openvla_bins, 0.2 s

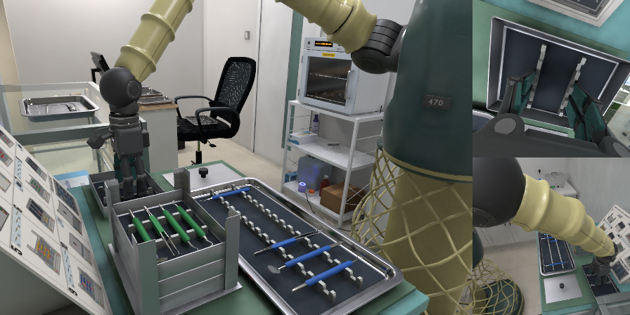R -254 66 774, -3 94 35, -53 -31 79, 66. Camera 375, 3 -94 -35

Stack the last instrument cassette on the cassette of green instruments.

129 112 122 128 128 128 132
